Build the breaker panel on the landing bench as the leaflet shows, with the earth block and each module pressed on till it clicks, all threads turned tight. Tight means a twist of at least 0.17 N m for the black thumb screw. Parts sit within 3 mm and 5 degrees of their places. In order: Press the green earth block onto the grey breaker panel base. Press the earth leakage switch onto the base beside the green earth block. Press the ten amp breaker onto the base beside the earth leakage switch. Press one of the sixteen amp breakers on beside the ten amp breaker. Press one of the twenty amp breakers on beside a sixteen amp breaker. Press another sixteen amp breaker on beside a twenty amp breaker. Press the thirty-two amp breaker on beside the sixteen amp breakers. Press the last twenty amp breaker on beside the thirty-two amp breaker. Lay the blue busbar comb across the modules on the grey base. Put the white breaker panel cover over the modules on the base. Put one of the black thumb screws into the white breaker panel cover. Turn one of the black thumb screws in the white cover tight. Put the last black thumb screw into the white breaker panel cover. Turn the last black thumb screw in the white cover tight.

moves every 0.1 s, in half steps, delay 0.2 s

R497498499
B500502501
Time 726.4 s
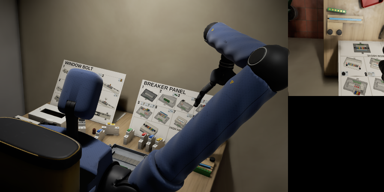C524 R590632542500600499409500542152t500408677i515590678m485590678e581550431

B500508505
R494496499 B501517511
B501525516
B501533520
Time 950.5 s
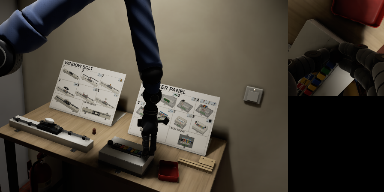C524 R518683525501600500516499401014t500478676i515514677m485515677e480491535

hold
R499496498
hold
hold
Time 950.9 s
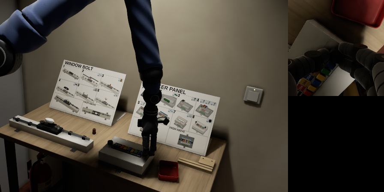C524 R518683525501600499516499401014t500478676i515513677m485515677e481491535

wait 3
R498498497
hold
R499498498501500502500
R498498501
R496498501
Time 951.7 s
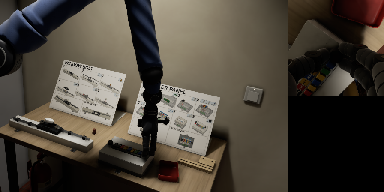C524 R518683525501600500516499401014t500478676i515514677m485515677e481491535

R494498499
R495498496
R496498493
R498498494
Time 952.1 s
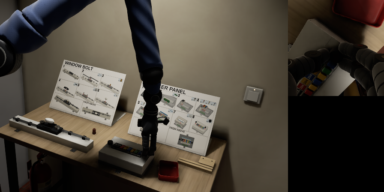C524 R517683525500600500516500401014t500478676i515514677m485515677e481491535

hold
R499498496
R499498498
Rt500505498i500497500m500497500
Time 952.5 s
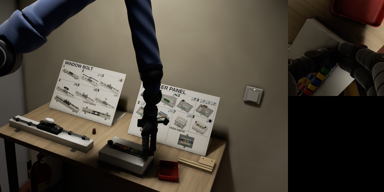C524 R517683525500600500517500401014t500478676i515513677m485515677e481491534

hold
hold
hold
R499496498
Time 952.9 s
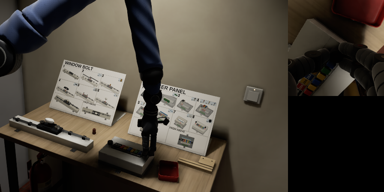C524 R517683525500600500516500401014t500479676i515514678m485516678e481491534

hold
R499498498501500497500
R499500498
R499500498
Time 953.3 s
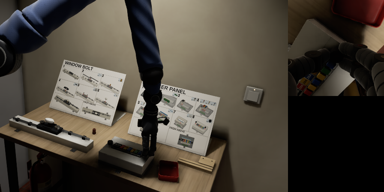C524 R517683525500600500516500401014t500479676i515514678m485516678e481491534

R499500498
R499500498
hold
R498498497
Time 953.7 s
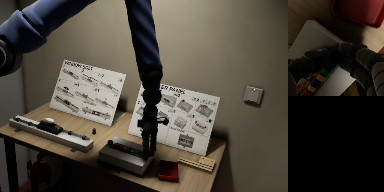C524 R518684525501600500516500401014t500479676i515514678m485516678e481492534

hold
hold
Rt500503499i500497499
Rt500501500i500499500m500499500
Rt500499500i500501500m500501500
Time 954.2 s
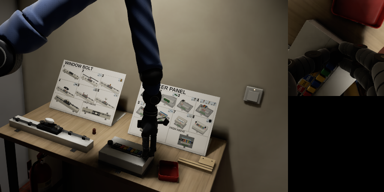C524 R518684525501600500516500401014t500479676i515514678m485516678e481492534

Rt500498500i500502500m500502500
Rt500497500i500504500m500504500
Rt500497500
hold
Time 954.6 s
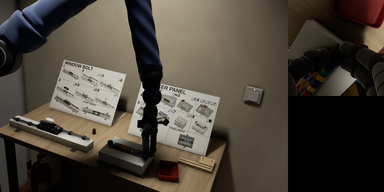C524 R518684525501600500516500401019t500476676i515516678m485518678e481492534

Ri500506500m500504500
Rt500502500
Ri500504500
R499496498
